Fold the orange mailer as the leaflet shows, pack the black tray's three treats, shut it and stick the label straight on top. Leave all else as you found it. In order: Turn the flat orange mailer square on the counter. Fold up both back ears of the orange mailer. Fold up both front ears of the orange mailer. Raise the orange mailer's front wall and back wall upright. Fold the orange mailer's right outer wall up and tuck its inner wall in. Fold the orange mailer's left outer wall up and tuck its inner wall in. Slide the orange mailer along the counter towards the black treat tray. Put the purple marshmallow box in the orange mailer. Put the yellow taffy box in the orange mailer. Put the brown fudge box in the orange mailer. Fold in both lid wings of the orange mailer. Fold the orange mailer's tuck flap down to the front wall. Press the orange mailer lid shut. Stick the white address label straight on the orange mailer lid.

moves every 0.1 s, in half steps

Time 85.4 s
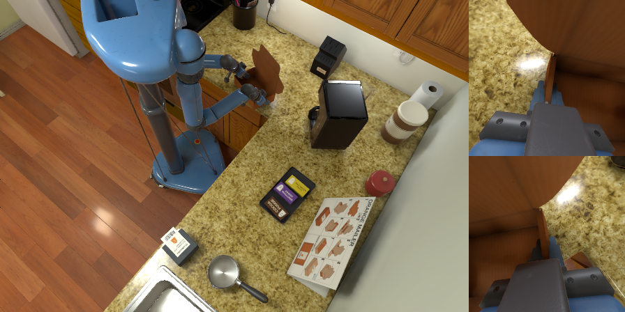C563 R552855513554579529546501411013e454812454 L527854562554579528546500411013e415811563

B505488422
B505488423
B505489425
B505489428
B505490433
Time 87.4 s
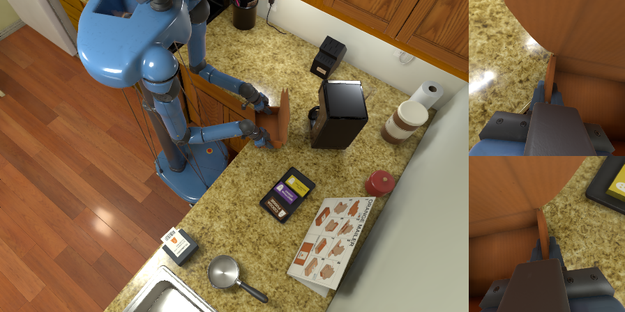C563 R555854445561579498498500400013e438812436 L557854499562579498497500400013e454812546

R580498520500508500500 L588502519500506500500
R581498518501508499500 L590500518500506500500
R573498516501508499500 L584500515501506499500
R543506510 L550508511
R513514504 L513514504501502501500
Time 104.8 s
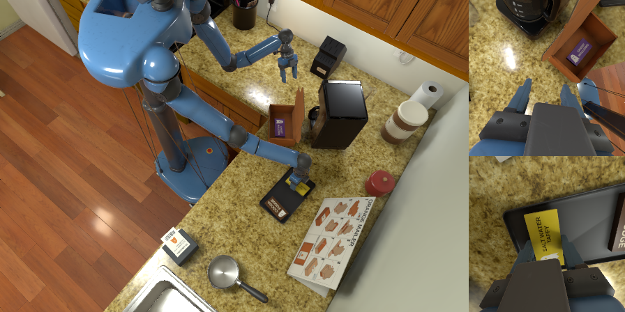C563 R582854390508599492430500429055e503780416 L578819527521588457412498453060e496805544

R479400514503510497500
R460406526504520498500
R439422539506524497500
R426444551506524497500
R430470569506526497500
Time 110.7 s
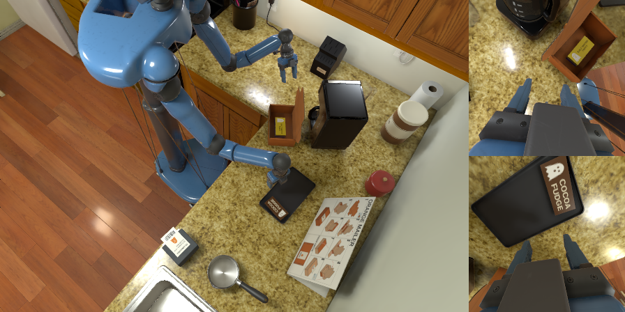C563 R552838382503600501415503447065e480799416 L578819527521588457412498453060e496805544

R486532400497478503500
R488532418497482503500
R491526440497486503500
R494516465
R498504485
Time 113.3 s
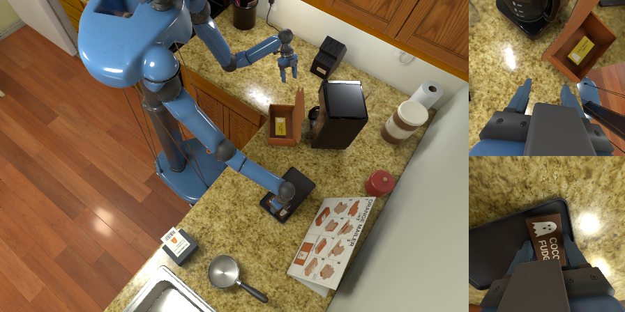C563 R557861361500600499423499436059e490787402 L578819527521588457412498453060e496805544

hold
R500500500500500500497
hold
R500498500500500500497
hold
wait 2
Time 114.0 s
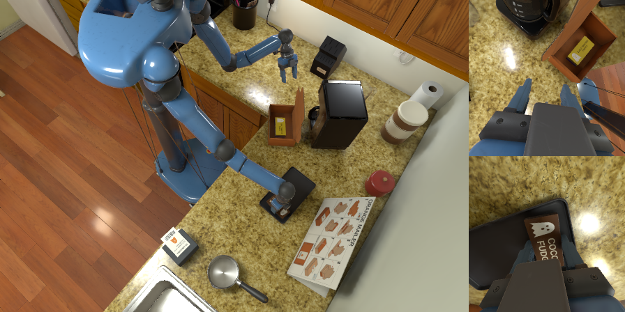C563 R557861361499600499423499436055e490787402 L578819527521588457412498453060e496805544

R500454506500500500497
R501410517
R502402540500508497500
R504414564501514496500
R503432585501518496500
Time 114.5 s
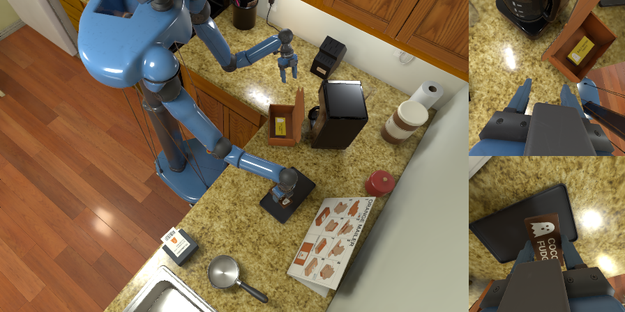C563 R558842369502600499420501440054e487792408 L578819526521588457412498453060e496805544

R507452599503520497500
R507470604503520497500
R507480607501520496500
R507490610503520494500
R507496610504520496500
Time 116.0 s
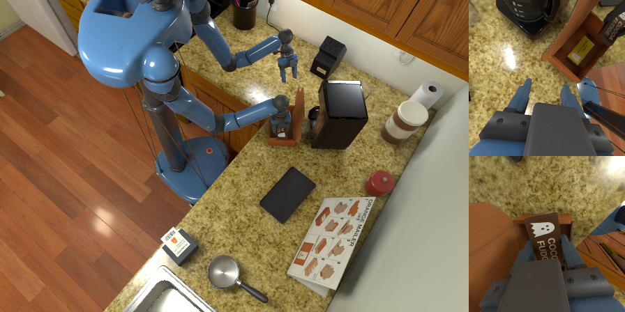C563 R564835460515599499401515495054e480801444 L578819527521588457412498453060e496805544

R507516602503518497500
R509522590501516501500
R515542555502510513500
R518558519502504524500
R513560501502502521500
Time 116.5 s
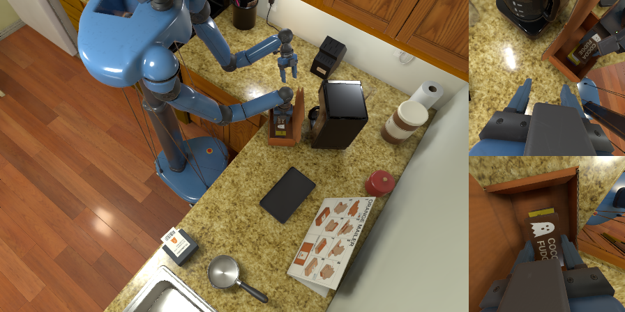C563 R567846476503600499400503505054e488795452 L578819527521588457412498453060e496805544

R507552495502500513500
R501536496
R499520499501500501513
R499508501
hold
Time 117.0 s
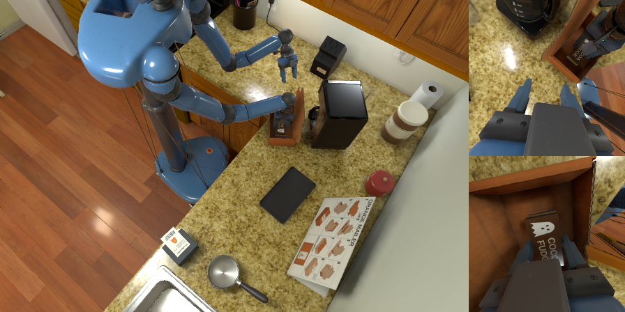C563 R568854476499600500400499505065e492792452 L578819527521588457412498453060e496805544

hold
hold
hold
R497466500498498496500
R494434503498498490500
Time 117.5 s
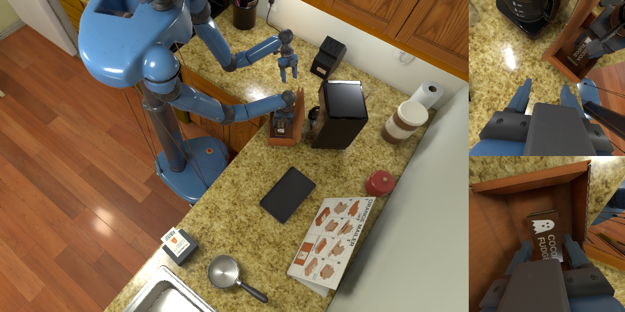C563 R568849476502600499400502504067e491793452 L579819527521588457412498453060e496805544

R488434508501498482500
R483448506499494477500
R483462495496484480500
R487476485495474485500
R491484478495466490500
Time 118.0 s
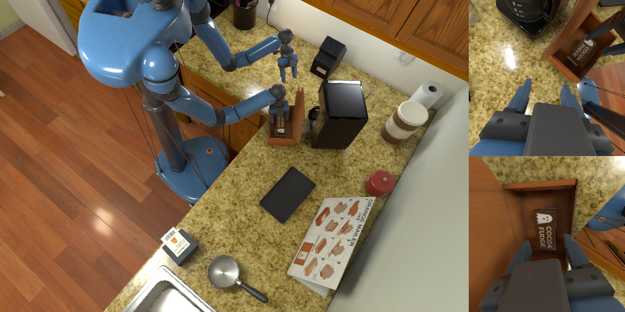C563 R564838475518598499402518492067e480800451 L578818527521588457412498453060e496805544

R492486473494464492500
R493486472494464492500
R493488472494464492500
R493488472494464492500
R495486470495466493500
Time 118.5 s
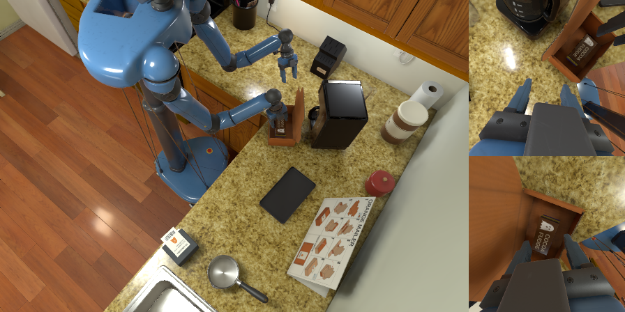C563 R562834467527596502414525455067e474804446 L578819527521588457412498453060e496805544

R496488469495464493500
R497488470494464492500
R496490472494464492500
R496490472494464492492
R497488470494466492500
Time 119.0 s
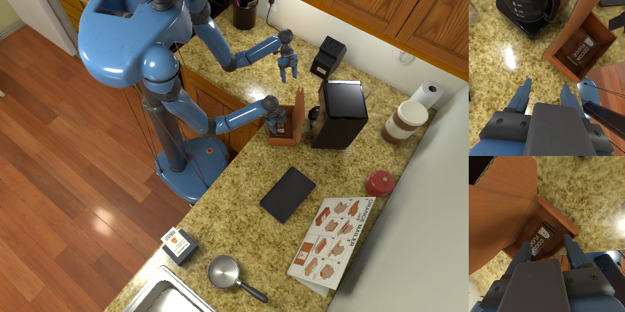C563 R561831459532594507437527428067e470806442 L578819527521588457412498453060e496805544

R497488470494466492500
R497490470494464492500
R497490470495464490500
R497490470495464493500
R499490469494464492500
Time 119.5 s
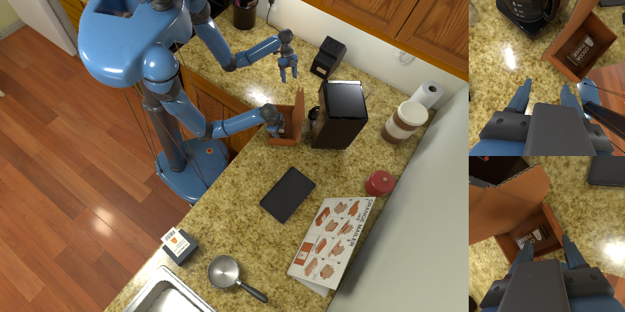C563 R561828451536592515467527410059e467807438 L578819527521588457412498453060e496805544

R502490469494464492500
R502490472494464492500
R503488470494464492500
R503490470494464492500
R505490472495466493500
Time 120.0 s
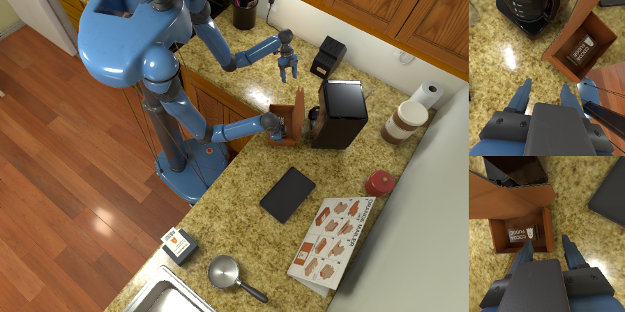C563 R561825442537590522502523403059e467807434 L578819527521588457412498453060e496805544

R505490472495466493500
R506490470494464492500
R507490471494464492500
R509490473494464492500
R512490473495464490500
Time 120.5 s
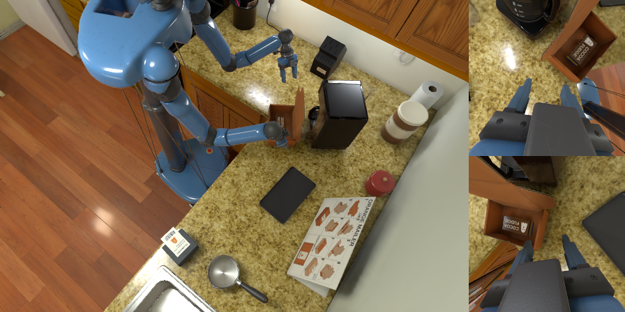C563 R564823435535589530536517408059e472805430 L578819527521588457412498453060e496805544

R515490473495464490500
R517490475494464492500
R518490478494466492500
R520490478494466492500
R523492481494464492500
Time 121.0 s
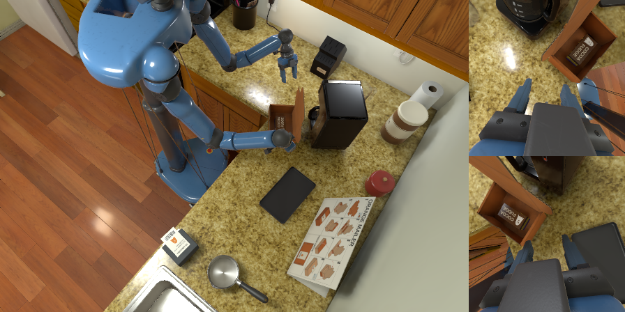C563 R569820428530588537566509426059e479801425 L578819527521588457412498453060e496805544

R522492482494464492500
R521492484495468493500
R519494488495474493500
R514496491497482494500
R508496494497488497500
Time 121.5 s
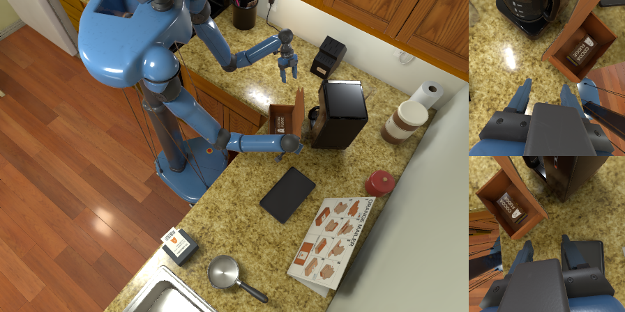C563 R574819425526587541582502443059e487796421 L578819527521588457412498453060e496805544

R503498497499494499500
R501498499
R500498500500500500500
hold
R500500500
hold
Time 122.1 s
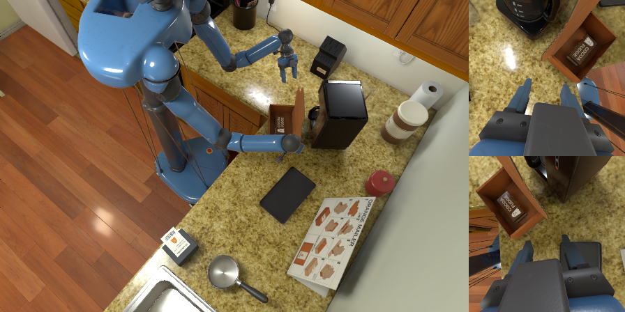C563 R574819424525588541584501446059e488795421 L578819527521588457412498453060e496805544

R504500504 L506500497
R529502519500502500500 L536500484501504499500
R554504533500504500500 L565502468501506499500
R547508546500504500500 L558506452500506500500
R526510554 L532510442
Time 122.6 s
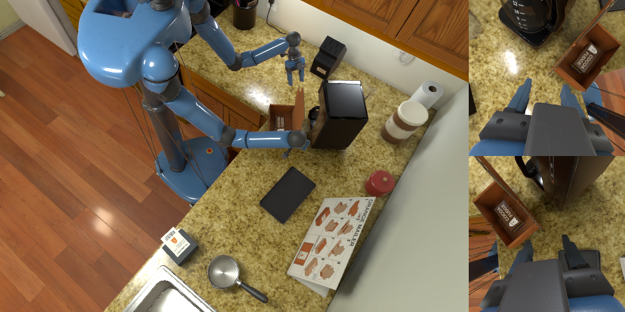C563 R582820431526588541583502444059e493792423 L588819520519588457410498457060e505801542

R509510558 L507512436
R501508555 L495510438500500497500
R497504533 L491504462
R499500510 L495500487
hold
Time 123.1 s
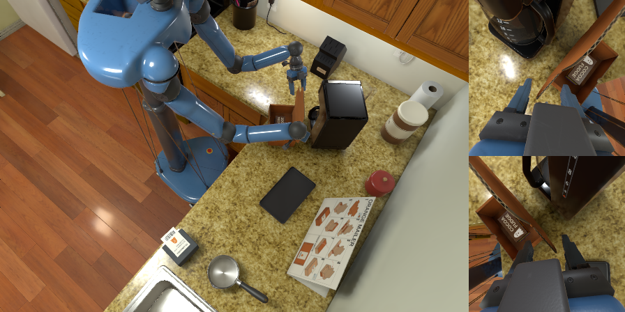C563 R584822441526588540583501444059e493793428 L589821508520588457410499457060e504802538

R501500501500500500460 L503502500500500500460
R500500500500500500460 L501500501500500500460
R499500499500500500460 L500498500500500500460
R499498499500500500460 L497498500500500500460
R497498500500500500460 L497498500500500500460
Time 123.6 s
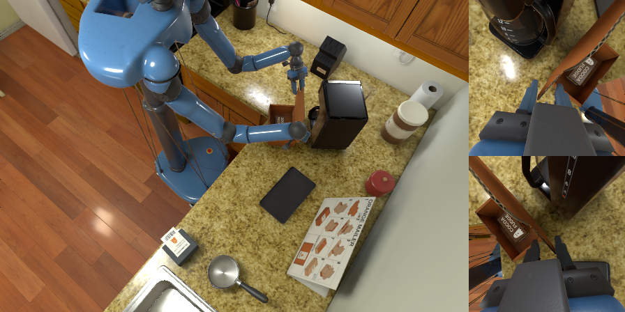C563 R584822441526588540583501444032e493793428 L589822508520588457410499457036e504802538

L499498501500500500471
L501500501
hold
hold
hold
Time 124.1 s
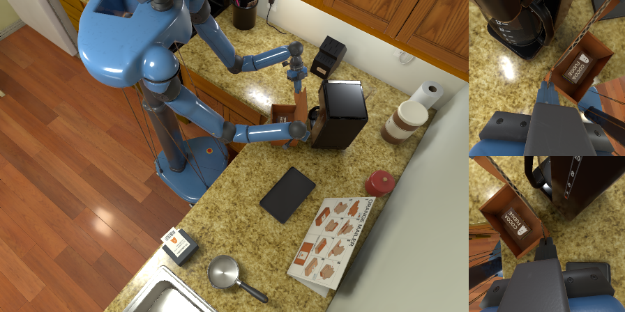C563 R584822442526588541583501445002e493793428 L589821508519588456409499458002e504802538

R490500499499516499500 L489500500501484499500
R479500505499532499500 L477500498501468499500
R471500508499538499500 L469500496501464499500
R471500511500536500500 L470500494501464499500
R479502511500534500500 L477500492501466499500
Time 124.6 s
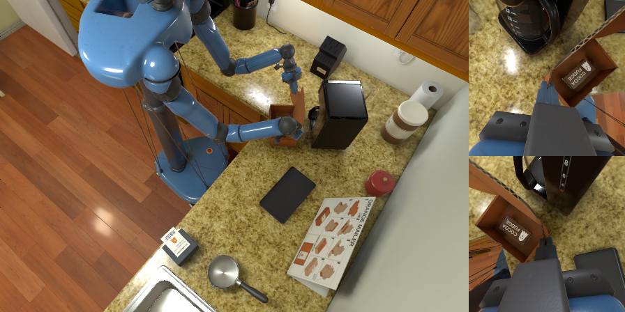C563 R579822444537587532567500425002e483800431 L584821507531587462423500436002e494806537

R490502510500532500500 L488502492501466499500
R493502510500534500500 L494502492501466499500
R493502510501534499500 L494502492501466499500
R493502510500534497500 L493502490500466497500
R493504510501536496500 L490504490498466496500
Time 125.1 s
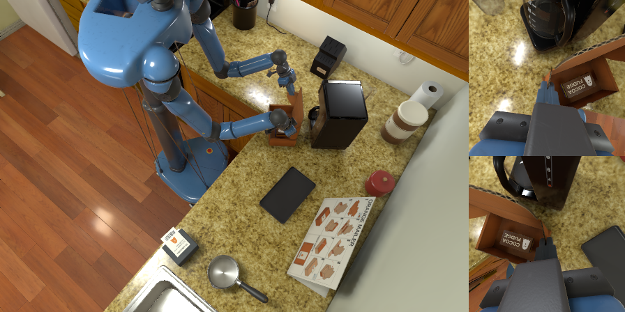C563 R576822446547586519539499408002e476804435 L581822505544586474448501415002e487809535

R492504512501536493500 L488504489498464493500
R492504512501536493500 L488504489498464493500
R492504509503534494500 L490504490497466494500
R492504509502530491500 L490506490497470492500
R492504509504530490500 L490506490495470490500
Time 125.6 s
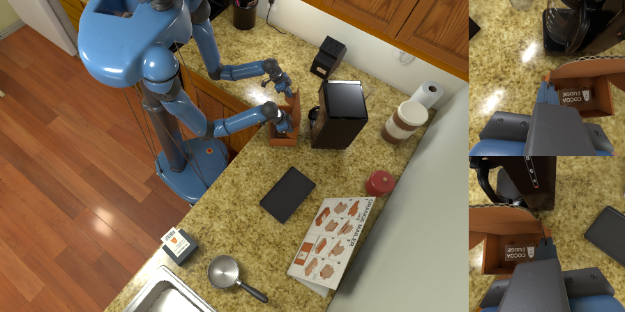C563 R574823449558582503507498400002e467807439 L578822502557582489478502402002e478811534

R489506509504530487500 L488506492494470489500
R485508508504526481500 L484510494494474480500
R479512508503520473500 L479514497493480475500
R476516505500512470500 L476518500495488470500
R477516504499506469500 L476520502495494470500
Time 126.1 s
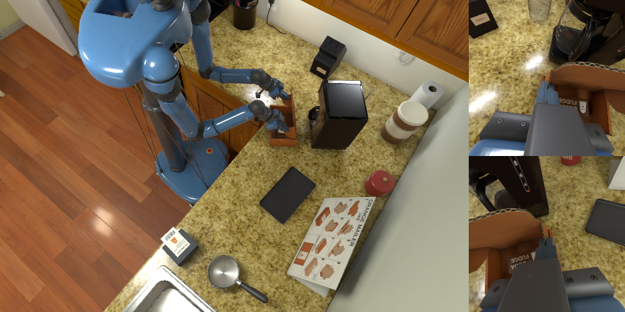C563 R570826451573568491486502401002e453811439 L574825501574567499500498400002e465812539

R479518502497504468500 L476524502495496468500
R480522501497502465500 L477526504496498466500
R482524499499500466500 L480526504497500468500
R482522499497500470500 L483526503497500470500
R486522498496500469500 L485528505497500470500
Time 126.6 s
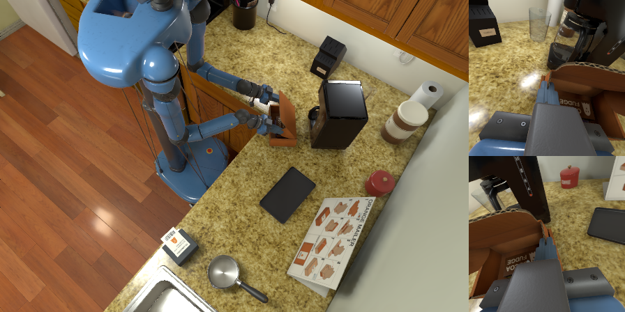C563 R564831452589544489486505401002e434812435 L568830501590543498500496400002e450811549

R487524499496500469500 L485528505500502470500
R490522499496500472500 L487526505500502473500
R491520498495498476500 L490526505500502476500
R494514500497498483500 L493520502499502483500
R497508500500500492500
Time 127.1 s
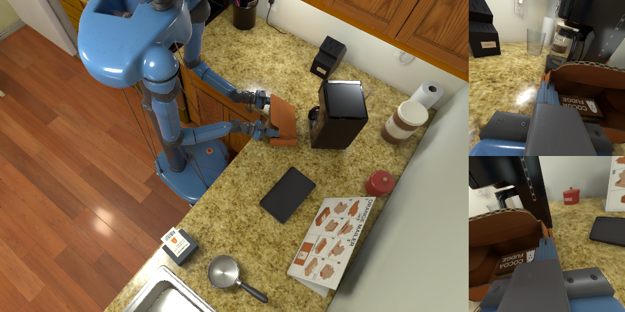C563 R561837452598517490489504401002e429812433 L565836502599516495496496400002e446810553

R500504500 L500508500500500500500
hold
hold
hold
hold
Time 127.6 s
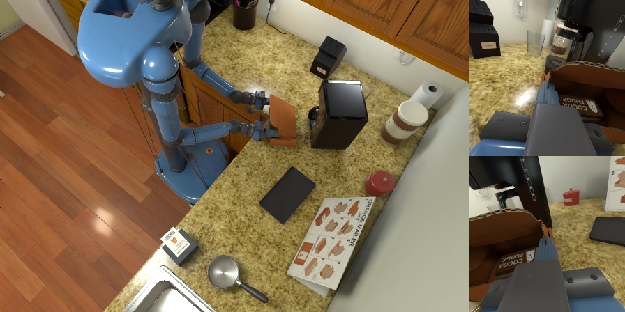C563 R561837452598516490489504401002e429812433 L565836502599515495496496400002e446810553

R501500501500500500520
hold
hold
hold
hold
hold
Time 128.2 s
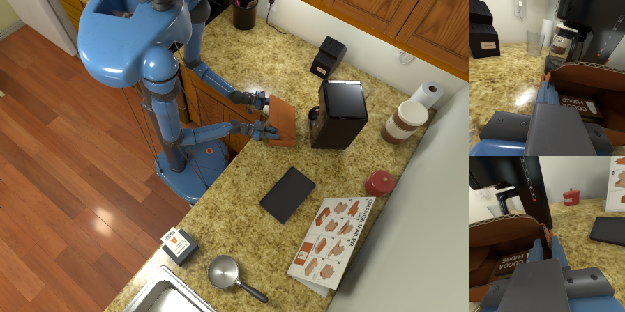C563 R561837452598515490489504401022e429812433 L565836501599515495495496400002e446810553

R492498500
R466494501
R445492504499500501500 L500504503
R444488505492496503500
R455486502483494509500
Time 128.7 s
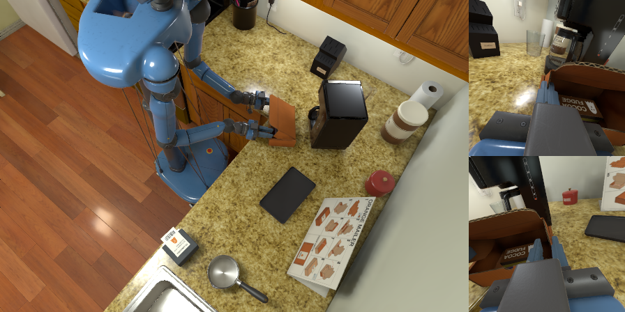C563 R551835452598517491490501400022e420811429 L565836501599515495495496400002e446810553

R463484499475492512500
R470484497471490514497
R473484494469490515500
R474482495468490517500
R476482497468490517500
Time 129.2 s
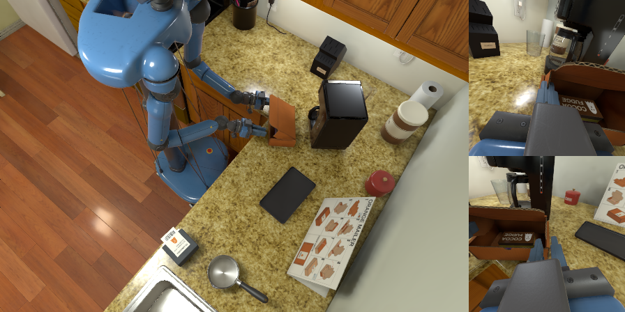C563 R542831451596528493501475403019e412808426 L565836501599515495495496400002e446810553

R479482499467488515500
R482480505467486515500
R485476513468486517500
R491472519471486517500
R494470521471484517500
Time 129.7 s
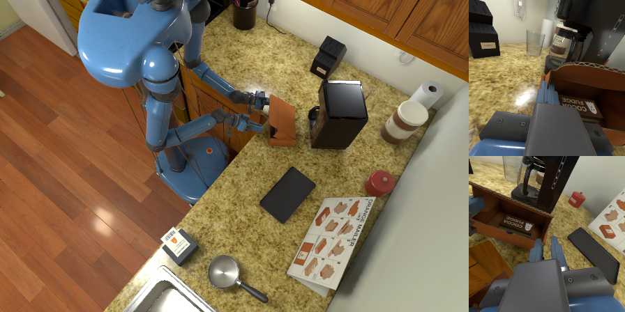C563 R537825454591541495518449416019e411808424 L565836501599515495495496400002e446810553

R494470521469484515500
R492472520469484515500
R492472520471484517500
R494472521471484517500
R498474526471482517500
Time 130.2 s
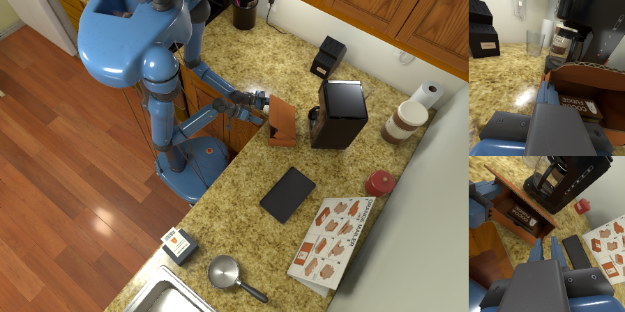C563 R535817459584553495539432438019e419810426 L565836501599515495495496400002e446810553

R504478528471482517500
R511484529472480515500
R517490532474478514500
R518492533474478514500
R518492536474478514500
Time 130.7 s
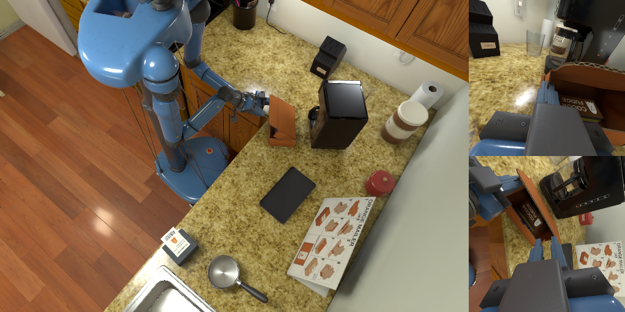C563 R538813468577564495559426466019e433812433 L565836501599515495495496400002e446810553

R520494535474478514500
R521496533475478512500
R522500529481482512500
R522506520485486510500
R524516509493492507500
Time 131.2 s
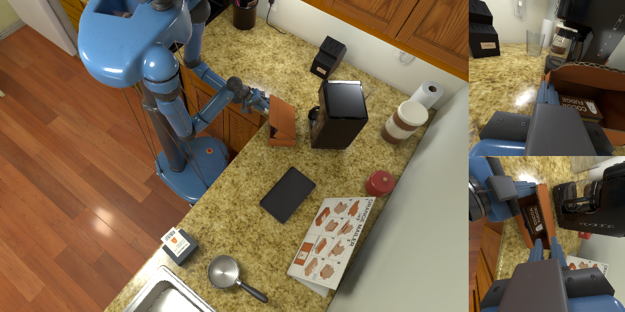C563 R544813476570571495571430494019e446812441 L565836501599515495495496400002e446810553

R525524499499498507500
R527528498500500506500
R521528498502502504500
R503530500
R489532500
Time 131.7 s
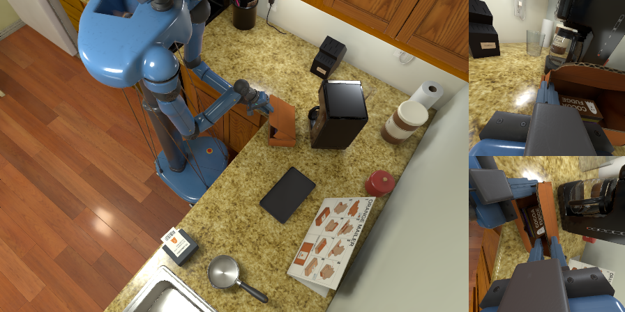C563 R549820476567574495574433494019e448811442 L565836501599515495495496400002e446810553

R486534501500498503500
R490538499500500506500
R497538500500500506500
R503532500500500506500
R503522500
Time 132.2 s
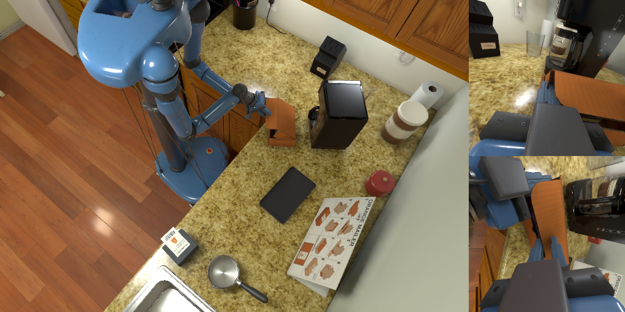C563 R547828476565576495576435494019e445812441 L565836501599514495495496400002e446810553

R503512500
hold
hold
L501504501500500503520
hold
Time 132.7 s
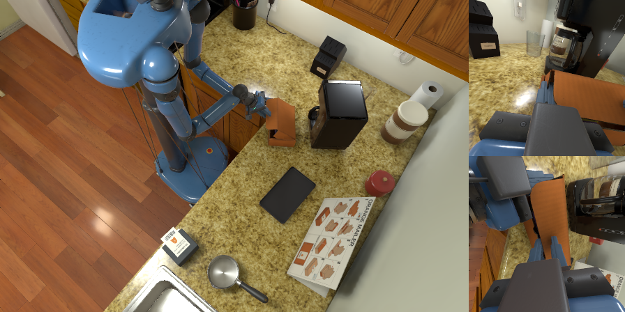C563 R547829476565576495576435494019e445812441 L565837501599514495495497400002e446810553

hold
hold
R501502499 L500500500
R497504500500500503500 L480496504501502501500
R492506500500500506500 L454492506504504501500
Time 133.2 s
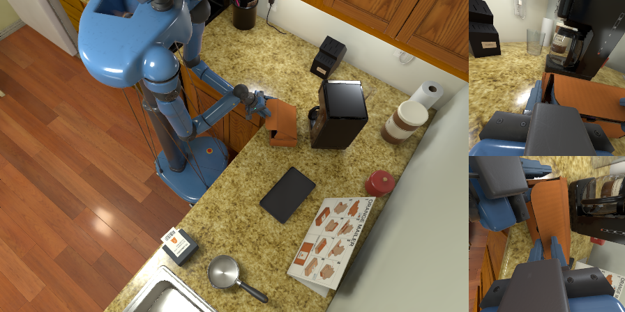C563 R547830476563577495577436494019e445812441 L562836502599516494494497400022e444810554

R487506502500500508500 L447490513506504505500
R486506503500500508500 L461492521505504515500
R489504503 L481496532504502525500
L494496538503500532500
L510498539503498535500
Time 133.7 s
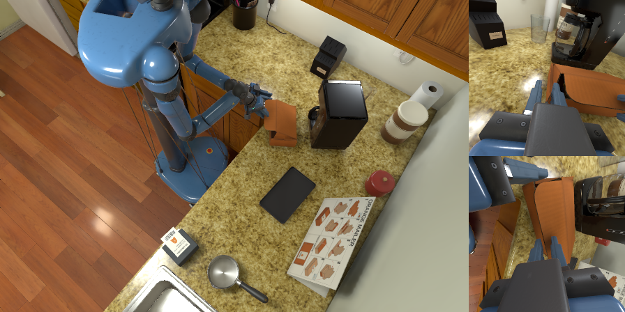C563 R545831477560580495579440494019e445812441 L555835510593537493493500400022e435806560

L523502537504500537500
L535502533503502538500
L543502527501500537519
L547504519503500532500
L552506515504502528540
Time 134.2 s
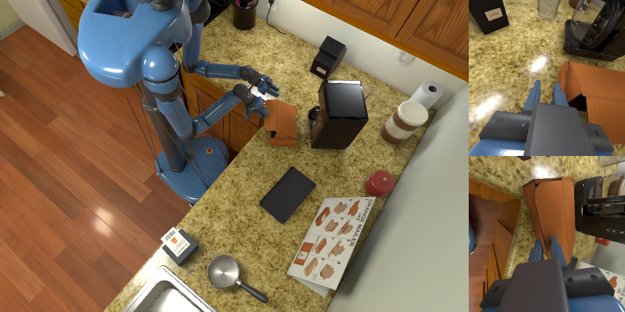C563 R545831477560580495580440494019e445812441 L564836518578563494493500400026e444811547

L554506509502502524538
L551506504502500521500
L537504501501498514500
L518502501
L506500500500500503500
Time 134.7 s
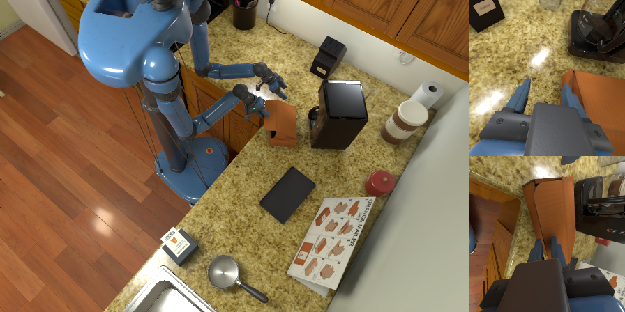C563 R545831477560580495580440494019e445812441 L576837519567574495493500400064e461812541

hold
hold
L524504495502500515500
L548506487504500531500
R503500500 L557504477501500537500
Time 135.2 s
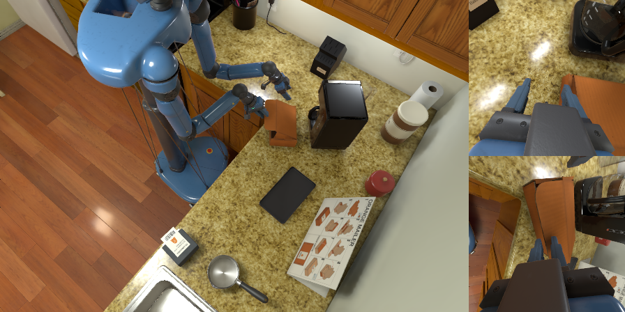C563 R544830477560580495579440494019e445812441 L581837518558582496492500400064e472812538

L550504464500500538500
L542504443499500537500
L532504421496500534500
L522504406497502527500
L512504399498502520500
